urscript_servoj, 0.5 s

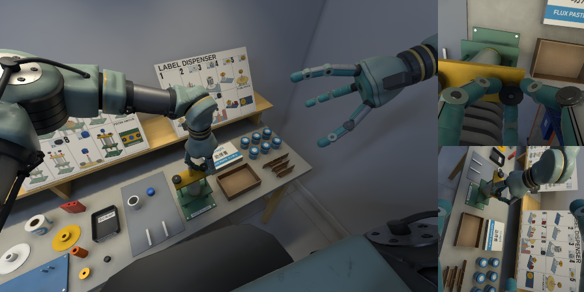R joints 27 126 -31 123 -23 56 146, 338 -329 1272, 38 71 -60, 90 -15 40, 142, tips 0 -82 147, 71 41 147, -71 41 147. L joints 105 -5 -115 87 -94 77 20, 445 -100 1022, 0 0 -100, 73 -69 0, 26, tips 0 21 148, 18 -11 147, -19 -11 147. Torso joints 464. Base. Camera 100 -30 1499, 64 -23 -73, -34 -94 0
servoj([0.4640, 2.1939, -0.5424, 2.1554, -0.3946, 0.9836, 2.5499]) # right
rq_move(0) # right
set_thumb([0.000, -0.082, 0.147]) # right
set_index([0.071, 0.041, 0.147]) # right
set_middle([-0.071, 0.041, 0.147]) # right
servoj([1.8262, -0.0903, -2.0066, 1.5249, -1.6470, 1.3437, 0.3574]) # left
rq_move(208) # left
set_thumb([0.000, 0.021, 0.148]) # left
set_index([0.018, -0.011, 0.147]) # left
set_middle([-0.019, -0.011, 0.147]) # left
set_torso([0.464])
set_base([0.000, 0.000, 0.0000])

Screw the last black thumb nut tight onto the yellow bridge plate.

servoj([0.4652, 2.1946, -0.5430, 2.1566, -0.3943, 0.9832, 2.5500]) # right
servoj([1.8381, -0.0962, -2.0243, 1.5271, -1.6274, 1.3270, -0.7183]) # left
rq_move(238) # left
set_thumb([0.000, 0.011, 0.142]) # left
set_index([0.005, -0.004, 0.140]) # left
set_middle([-0.007, -0.004, 0.140]) # left
set_base([0.000, 0.000, -0.0001])
